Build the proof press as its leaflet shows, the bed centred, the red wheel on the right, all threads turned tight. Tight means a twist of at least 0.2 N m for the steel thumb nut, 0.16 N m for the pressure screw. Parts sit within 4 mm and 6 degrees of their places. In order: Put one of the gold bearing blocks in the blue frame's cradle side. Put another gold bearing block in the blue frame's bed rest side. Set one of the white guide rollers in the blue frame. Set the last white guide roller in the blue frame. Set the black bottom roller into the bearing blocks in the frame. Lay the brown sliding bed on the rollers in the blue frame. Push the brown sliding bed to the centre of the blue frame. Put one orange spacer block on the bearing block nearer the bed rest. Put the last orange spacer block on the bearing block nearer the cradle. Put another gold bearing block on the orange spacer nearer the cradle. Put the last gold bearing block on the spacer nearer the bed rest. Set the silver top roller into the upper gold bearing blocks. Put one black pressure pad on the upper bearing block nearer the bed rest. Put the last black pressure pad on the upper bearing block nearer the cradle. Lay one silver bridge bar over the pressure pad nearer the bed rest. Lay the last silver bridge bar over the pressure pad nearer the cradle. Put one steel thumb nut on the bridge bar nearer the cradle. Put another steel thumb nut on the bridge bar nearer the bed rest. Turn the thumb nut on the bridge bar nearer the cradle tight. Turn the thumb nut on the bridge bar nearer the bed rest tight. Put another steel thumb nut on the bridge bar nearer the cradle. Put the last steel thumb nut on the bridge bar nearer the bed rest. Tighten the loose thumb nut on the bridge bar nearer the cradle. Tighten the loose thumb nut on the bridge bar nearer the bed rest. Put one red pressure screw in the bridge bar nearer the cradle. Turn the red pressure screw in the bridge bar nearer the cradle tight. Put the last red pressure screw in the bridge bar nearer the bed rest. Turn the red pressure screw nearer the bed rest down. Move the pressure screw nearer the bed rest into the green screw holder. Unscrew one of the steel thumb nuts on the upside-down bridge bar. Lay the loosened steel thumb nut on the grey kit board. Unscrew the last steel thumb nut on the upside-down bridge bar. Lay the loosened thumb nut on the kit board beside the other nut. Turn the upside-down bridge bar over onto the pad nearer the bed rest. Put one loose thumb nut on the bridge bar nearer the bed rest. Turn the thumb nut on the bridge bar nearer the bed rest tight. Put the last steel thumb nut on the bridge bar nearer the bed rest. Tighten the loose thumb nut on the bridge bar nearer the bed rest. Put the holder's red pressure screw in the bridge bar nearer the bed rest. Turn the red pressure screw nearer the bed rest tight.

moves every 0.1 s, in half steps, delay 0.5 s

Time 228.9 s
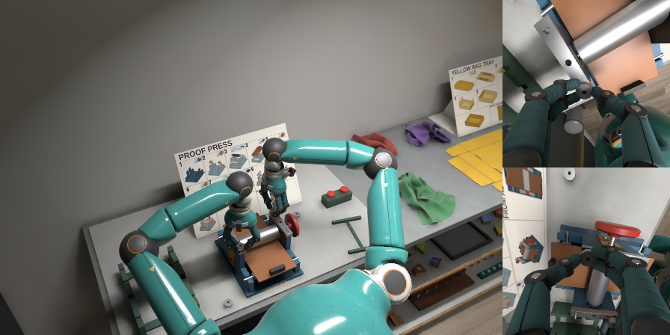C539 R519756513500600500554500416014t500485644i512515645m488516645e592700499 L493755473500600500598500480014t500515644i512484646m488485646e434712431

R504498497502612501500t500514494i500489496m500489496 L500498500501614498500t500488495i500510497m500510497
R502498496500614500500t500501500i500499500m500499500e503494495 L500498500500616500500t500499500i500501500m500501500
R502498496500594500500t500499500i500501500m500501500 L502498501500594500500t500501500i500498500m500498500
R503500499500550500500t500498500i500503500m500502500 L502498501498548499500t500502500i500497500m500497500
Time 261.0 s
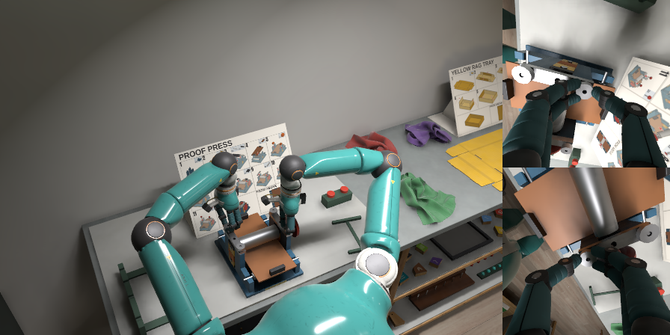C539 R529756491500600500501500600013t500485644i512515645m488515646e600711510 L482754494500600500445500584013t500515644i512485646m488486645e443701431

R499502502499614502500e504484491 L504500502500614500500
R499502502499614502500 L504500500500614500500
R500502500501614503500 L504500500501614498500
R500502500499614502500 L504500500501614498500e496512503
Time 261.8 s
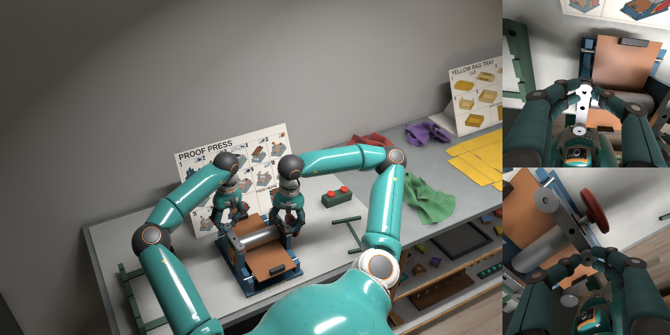C539 R528756492500600500596500472013t500485644i512515645m488515646e601704507 L483755494500600499595501532013t500515644i512485646m488485646e441710435

R501502498502614501500e502486490 L502498501501614498500e499506502
R501500498500614500500 L502498501501614498500e500490496
R501500498499614502500t500519491i500485494m500485494 L502500501501614498500t500481491i500516493m500516493
R501502498501614503500t500507497i500495498m500495498e502502501 L501500503500614500500t500493497i500506498m500505498
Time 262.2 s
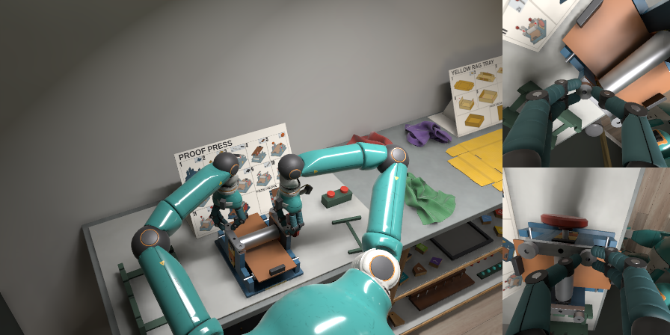C539 R528756492500600500541500409013t500485644i512515645m488515646e602701505 L483755493499600499586500449013t500515644i512485646m488485646e440713436

R501502498501606503500t500499500i500501500m500501500 L501498503500606500500t500501500i500499500m500499500
R500502500500566500500t500498500i500502500m500502500 L502498501500566500500t500501500i500498500m500497500
R500500500500514500500t500498500i500503500m500503500 L502500501500516500500t500502500i500496500m500496500
R499500502500454500500t500497500i500504500m500504500 L502498501500454500500t500503499i500496500m500496500
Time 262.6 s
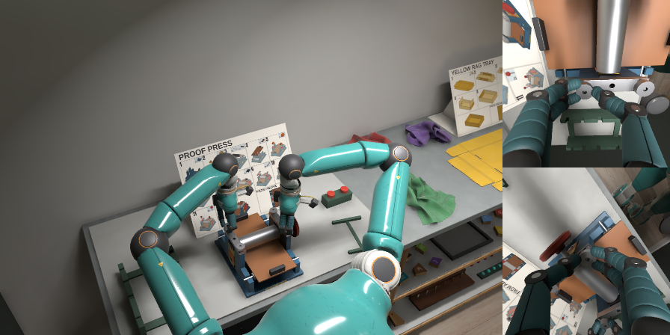C539 R529756492501600500467500406013t500484644i512514645m488515645e603699503 L483754493499600500528500404013t500516644i512485646m488485646e439713435

R499498502500406500500t500493501i500508501m500508501 L504498500500406500500t500507500i500493501m500492501e503484495
R497498501501386498500i500508501m500508501e495510506 L504498500500386500500t500508501m500494501
R497500501501382498500i500505501m500505501 L502500501500382500500t500505501i500495501
R497500501501382498500 L499500502500382500500i500497500m500498500
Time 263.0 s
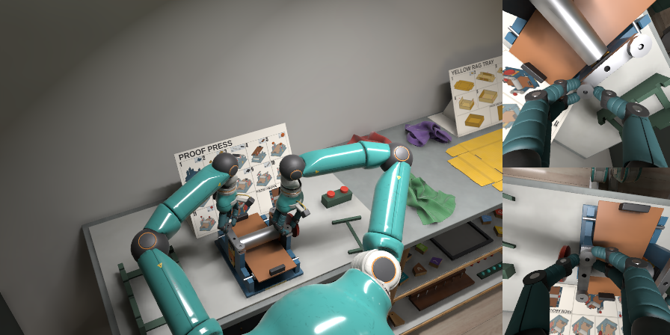C539 R529756492500600500419500442018t500482645i512516645m488517646e603698503 L482754493499600500468500405018t500519645i512483646m488483646e439716436

R497500501501382498500e495508506 L499500502500382500500
R498500499501382498500i500501500 L502498501500382500500m500499500
R499500497501384498500 L502500501500382500500e505478494
R499500497499384497500e500506504 L501502503500384500500
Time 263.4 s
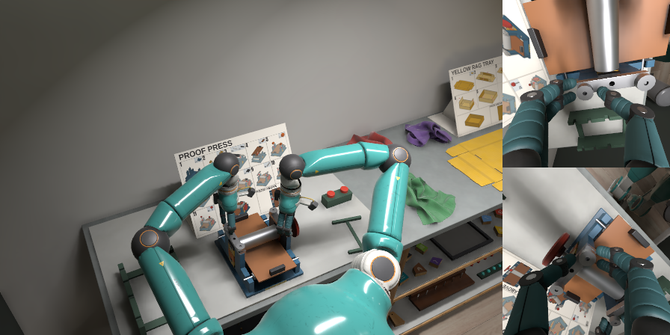C539 R529755492500600500475500403031t500475645i512523646m488524646e603701504 L483754493499600500536500407032t500526645i512477647m488477646e440713436

R498500499498382499500 L500500504500384500500
R499500497500382500500 L499500502500382500500
R499500497501382498500e497508505 L499498502500382500500
R499500497501382498500 L497500501499382502500e508478493
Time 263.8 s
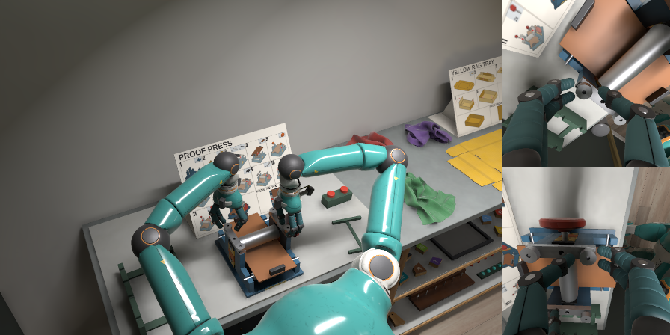C539 R528755492500600501560500420033t500474646i512525646m488525647e602703506 L484754493500600500595500470034t500527646i512475647m488475646e441710435

R501500498500382500500 L497500501500382500500
R503500499500382500500 L497500501500382500500
R503500499501384498500 L497500501500384500500e509476491
R501500498501384498500 L497500501500384500500
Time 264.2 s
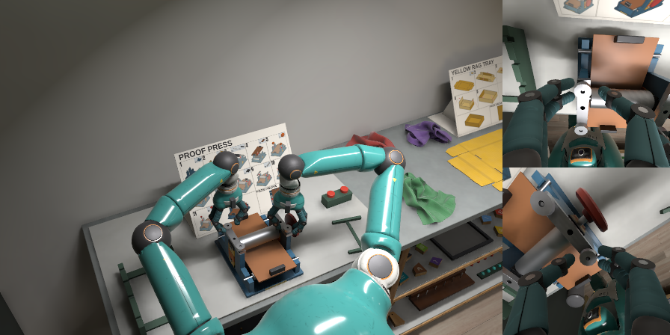C539 R528755491500600500600500497034t500474646i512525646m488525647e601706508 L483754494500600500583500555034t500527646i512475647m488475646e442706433

R503500499501382498500e497512505 L498500499499382502500
R502502501501382498500 L498500499499382502500
R502500501501382498500 L499500497500382500500
R502500501499382497500e497512505 L497500496500382500500e515472487
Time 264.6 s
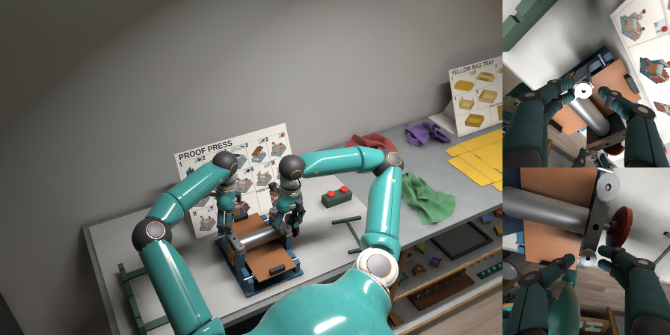C539 R528755491500600500565501576034t500474646i512525646m488525647e600708509 L483754494501600500509500600034t500527646i512475647m488475646e443702432

R502500501499384497500 L496500498500382500500
R504500502501384498500 L501500498500384500500
R501502503500382500500t500504500i500497500m500495500e499516506 L501502498500384500500t500496500i500504500m500504500
R501502503501382498500t500511500i500489500m500488500 L499502497499382502500t500488500i500512500m500511500
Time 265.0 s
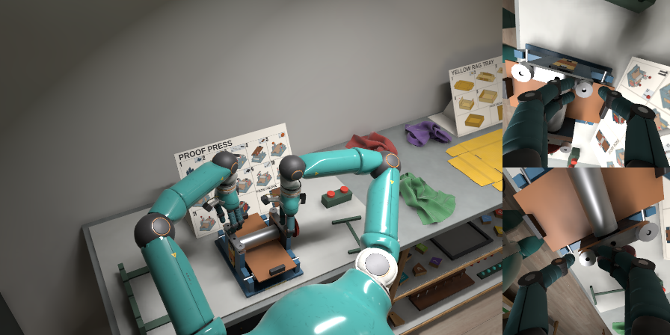C539 R529756491500600500481500598034t500474646i512525646m488525647e599711510 L483754494500600500428500569034t500527646i512475647m488475646e446696430

R501500503501390498500i500489500 L499500497499390502500t500493498i500506499m500505499
R499502502498432499500t500507498i500495499m500494498 L501500498500432500500t500498500i500502500m500502500
R500500500500476500500t500515493i500490496m500488495 Lt500498500i500502500m500501500
R500500500t500517492i500489495m500487494 Lt500486496i500511497m500510498
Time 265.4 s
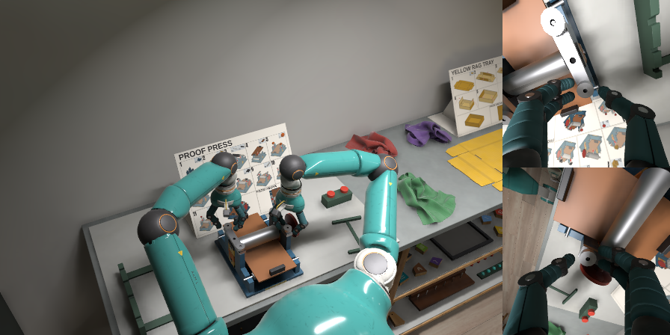C539 R529756491500600500412500547034t500474646i512525646m488525647e598715512 L482754494500600500401500487034t500527646i512475647m488475646e449691427

Rt500515494m500489496 L500500500500500500500t500478490i500518493m500517494
Rt500515493m500488495 Lt500485494i500512496m500510497
Rt500516493i500489496 Lt500485494i500513496m500510497
Rt500517492i500488496m500486495 Lt500484493i500515495m500511496
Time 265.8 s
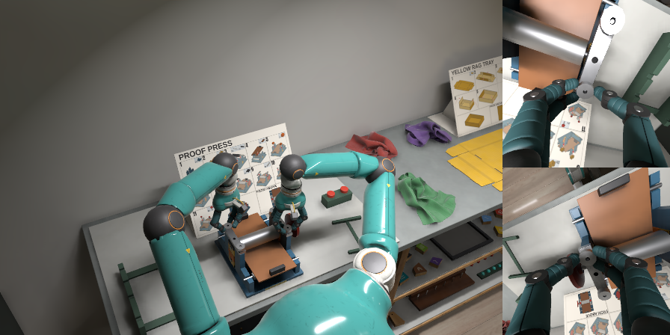C539 R529756492500600500401500485016t500483645i512517646m488517646e597719513 L482754493500600500428500430021t500520645i512481647m488481646e453686426

Lt500483492m500512495
Lt500483493m500511496
Lt500484493i500514495
hold
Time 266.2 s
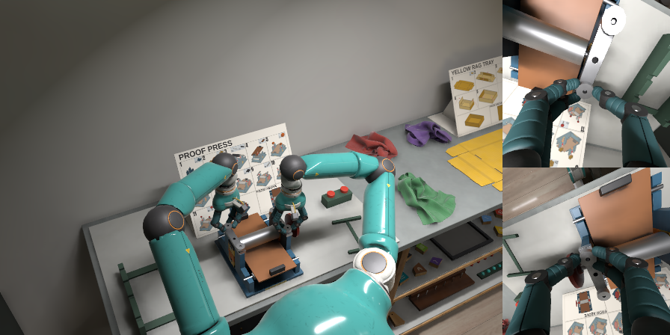C539 R529756492500600500401500485015t500484645i512516645m488516646e598719513 L482755493500600500428500430015t500517645i512483647m488485646e453686426

hold
R498498499500550500500e503484495 L499500502500550500500
R499498497500600500500 L499500502500600500500t500485494i500513495m500510497
R499498497499616502500 L499500502500616500500t500484493i500514494m500510496
R499498497499616502500e506482492 L501500503500616500500t500485494i500513495m500509497e483522508
R496498498499618502500 L501500503500616500500
R496498498499618502500t500516493i500489496m500488495 L501500503501618498500t500483493i500515495m500511496
R496498498499618502500t500517493m500487495e503482493 L500500504500618500500t500481492i500516494m500512495
R496498498499618502500t500519491i500487495m500485494 L501500503500618500500t500479490i500518493m500514494
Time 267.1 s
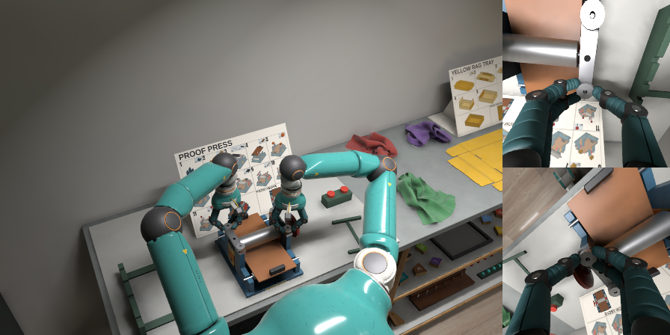C539 R529756491500600500402500522015t500484645i512516646m488516646e598716512 L482755493500600500408500461015t500517645i512483647m488485646e450689427

R496498498501618503500t500522490i500485494m500483493 L503500504500618500500
R496498500499618502500t500522489i500484493m500482492e502482492 L503500504500618500500t500481491e494520508
R497498501499618502500m500482493 L504500502501618498500m500514495
R497498501499618502500t500520490i500484494 L504500502501618498500
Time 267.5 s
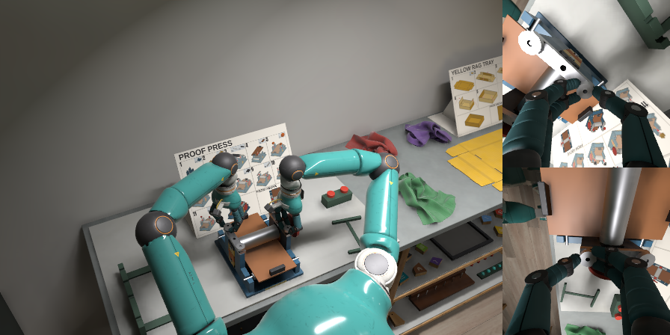C539 R529756491500600500455500589014t500484645i512516646m488516646e599713511 L482755494500600500412500547015t500517645i512483646m488485646e446694429

R496498503500618500500t500518492i500486495m500485494e499484493 L504500502500618500500
R499498502500618500500t500514494i500489496m500487495 L504500502502618501500
R499498502501618503500t500516492i500487495m500486494 L504500502501618498500t500483492i500518493m500514494
R499498502501616503500t500519491i500486494m500484494e506484492 L502500501501616498500e496514505
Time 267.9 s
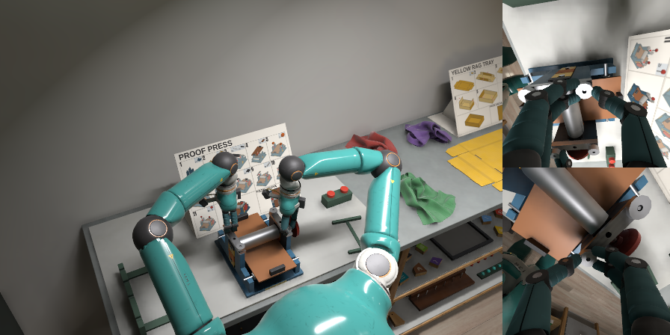C539 R528756491500600500542500591014t500485644i512516646m488516646e600709510 L483755494500600500482500598015t500515645i512483647m488485646e444699431

R501498503499616502500i500485494 L502500501501618498500
R501498503499618502500 L503500499503618499500i500517493
R502498501499618502500e504486491 L502500501503618499500
R502498501499618502500t500514494i500490496m500488496 L502500501500618500500
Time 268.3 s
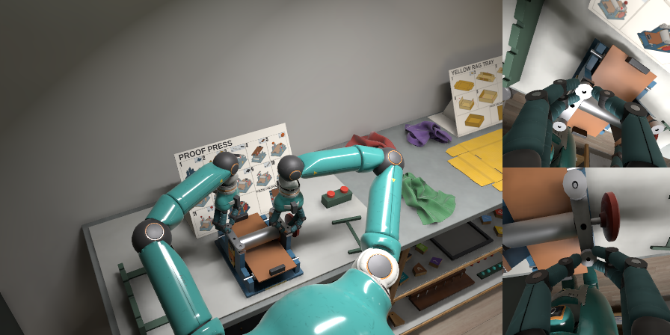C539 R528756491500600500597500523014t500485645i512516646m488516646e600706508 L483755494500600500565500576015t500515645i512483647m488484646e442704433

R502498501499618502500t500515494i500489496e502484490 L502498501500618500500
R502498501500618500500t500517492i500487495m500486495 L502498501501618498500t500481491i500517493m500515494
R501498498500618500500t500516493i500489496m500487495 L502498501501618498500
R501498498499618502500t500510496i500493498m500492497e505484489 L502498501500618500500t500485494i500513495m500511496e500510504
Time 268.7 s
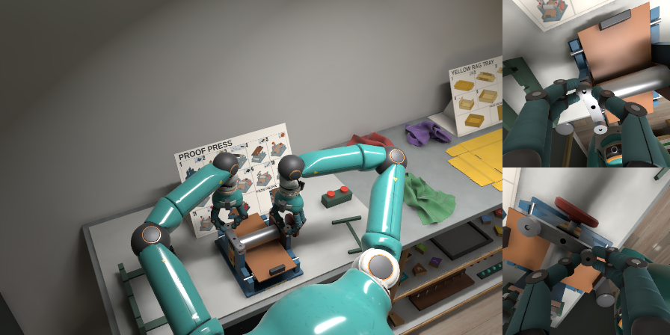C539 R528756492500600500579500439014t500485645i512516646m488516646e601704507 L483755493500600500600500497014t500515645i512483647m488484646e441708434

R501498498501618503500t500504499i500498499m500498499 L501498503500618500500t500495498i500505499m500504499
R502498496502610501500t500499500i500501500m500501500 L502498501501610498500t500501500i500499500m500499500
R501500498500568500500t500499500i500502500m500502500 L502500501501570498500t500501500i500498500m500497500
R500500500500516500500t500498499i500504500m500503500 L504500502500518500500t500502500i500497500m500496500
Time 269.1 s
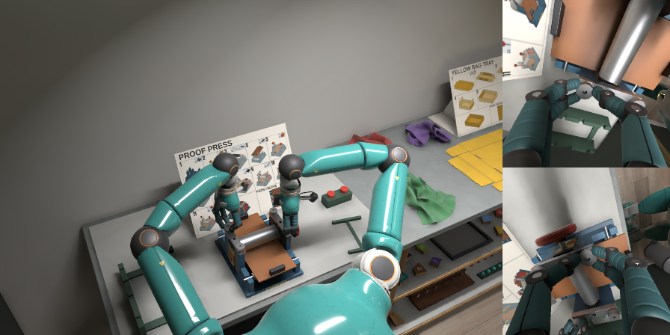C539 R529756492500600500502500400015t500484645i512516646m488516646e602701505 L483755493500600500560500420014t500516645i512484646m488485646e439713435

R500498500500454500500t500497499i500505500m500504500 L504498500499454502500t500503500i500496500m500495500
R499498502498406499500t500492499i500508500m500507500e500508504 L503498499500406500500t500507499i500494500m500493500e504482495
R498498504499386497500t500492500i500505500 L502498501500386500500t500507500i500495500
R497498501501382498500t500495500 L502500501500382500500t500504500i500496500
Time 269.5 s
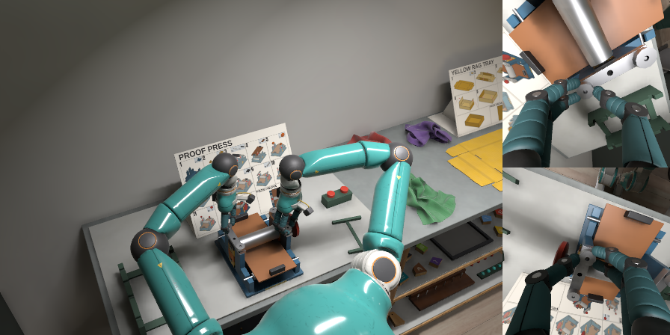C539 R529756492500600501425501434017t500482646i512516646m488517646e603698503 L482755493500600500478500402017t500518645i512483647m488485646e439716436

R498500499500382500500e498512508 L502500501500382500500
R498502499500382500500t500501500 L502500501500382500500
R498500499501382498500 L501498503500382500500m500499500
R498500499501382498500e495510506 L499500502500382500500e505480494
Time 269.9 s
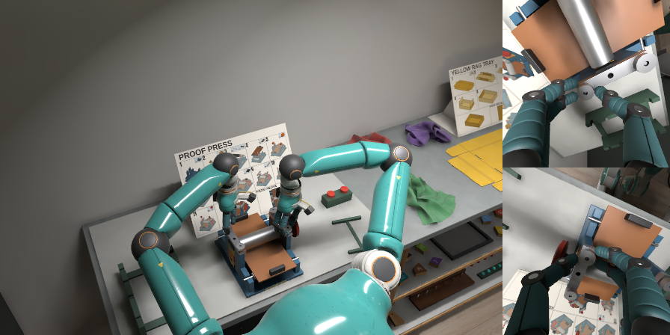C539 R529756492500600500445500417026t500478645i512521646m488521646e603699503 L483754493500600500503500400026t500522645i512479647m488479646e439714436

R498500499501384498500 L499500502500384500500
R499500497500384500500 L499500502500384500500
R499500497500382500500e497512507 L499500502500382500500
R501500498501382498500 L499500502500382500500
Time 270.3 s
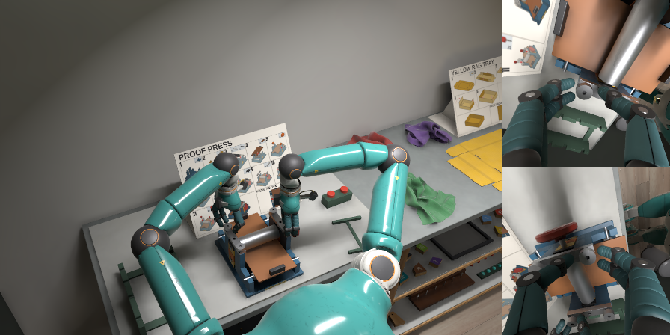C539 R528755492500600500530500405034t500473645i512524646m488525646e602702505 L483754493500600500580500440034t500526645i512475647m488476646e440711435

R501500498501382498500 L499500502500382500500
R501502498501382498500e497512507 L499500502500382500500e511476492
R501500498501382498500 L497500501500382500500
R501500498501384498500 L497500501500384500500
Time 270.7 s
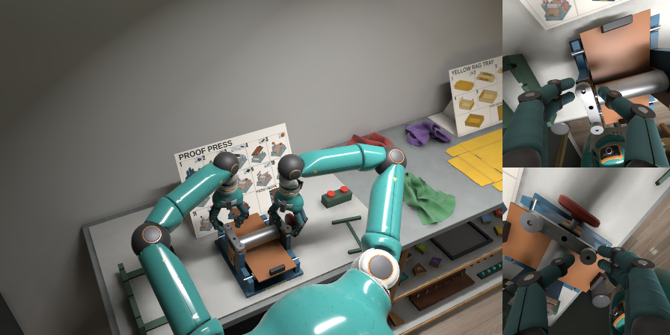C539 R528755492500600500593500464033t500474645i512524646m488525646e601705507 L483754494500600500597500525034t500526645i512475647m488475646e441707434

R501500498499384497500e499512506 L498500499498384499500
R503500499499382497500 L498498499500382500500
R503500499500382500500 L496500498499382502500e514472489
R502500501500382500500 L496500498499382502500
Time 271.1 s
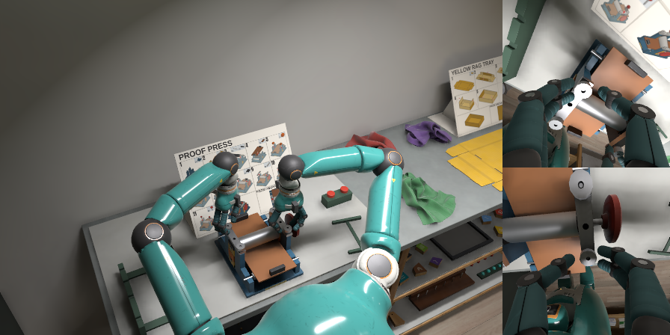C539 R528756491500600500586500551033t500474645i512524646m488525646e600707509 L483754494500600500541500591034t500526645i512475647m488475646e443703432

R504500502501382498500e497514505 L498500499500382500500
R502500501501384498500 L499500497500384500500
R501500503501384498500 L499500497500384500500
R501502503499382497500t500503500i500497500m500496500e495514506 L501502498500382500500t500496500i500504500m500503500
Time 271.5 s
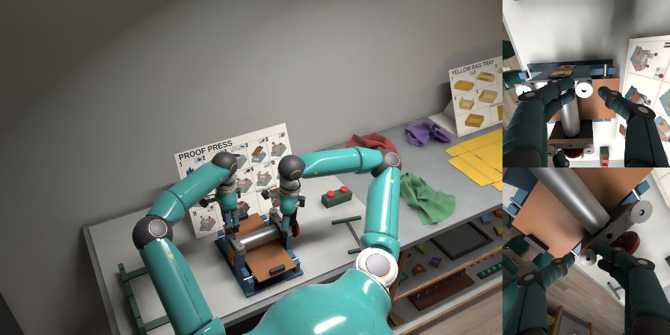C539 R528755491500600500515500599033t500474645i512524646m488525646e599710510 L483754494500600501454500589034t500526645i512475647m488475646e444698430

R501502503499382497500t500511500i500489500m500489500 L501502498500382500500t500488500i500511500m500511500
R501500503501390498500 L501500498500392500500t500489500i500511500
R499502502500432500500t500506498i500495499m500495498 L501500498500432500500t500494498i500506498m500505499
R500500500t500515494i500489496m500488495 L501500498500476500500t500485493i500512495m500510496
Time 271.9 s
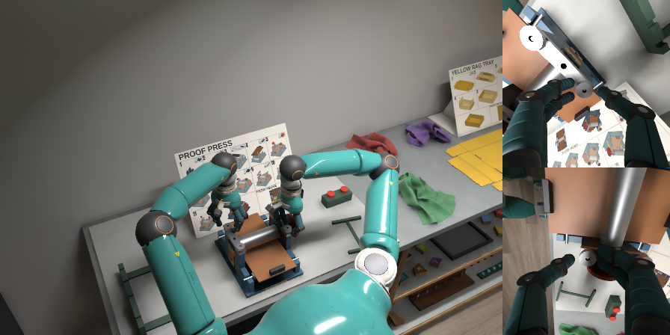C539 R529755491500600500432500573033t500474645i512524646m488525646e599714512 L482754494500600500402500520034t500526645i512475647m488475646e448693428

R500500500t500524487i500482492m500481491 Lt500476487i500520491m500516493
R500500500500500500500t500525487i500481492m500480492 Lt500475487i500520491m500517493
Rt500526487i500481492m500480492 Lt500475487i500521491
R500498500500508500500i500481492m500480492 L502498501500508500500t500474487i500523491m500517493e505496498
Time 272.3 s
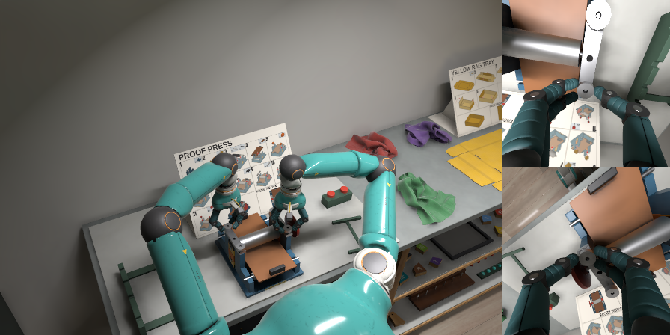C539 R529756491500600500400500495019t500482645i512517646m488518647e597718513 L482755493500600500421500438019t500518646i512482647m488483646e452687426

R500498500500550500500e503486495 L502496501500550500500
R499500497502594501500 L502496501500594500500i500523490
R499500497502614501500 L501498503500614500500
R499500497499616502500e506480492 L501498503500618500500
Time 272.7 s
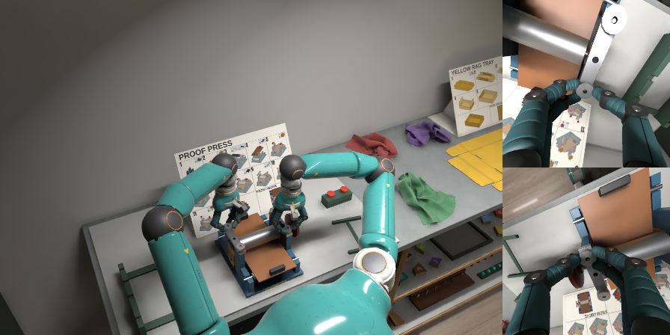C539 R529756491500600500401500485014t500484644i512515645m488515645e597719513 L482755493500600500429500430015t500516644i512483646m488486645e452687426

R499500497499618502500 L501496503500618500500
R496500498499618502500 L501498503500618500500t500476487i500522490m500515493
R496500498499618502500t500524488e502482492 L501498503500618500500
R496500498499618502500 L501496503500618500500
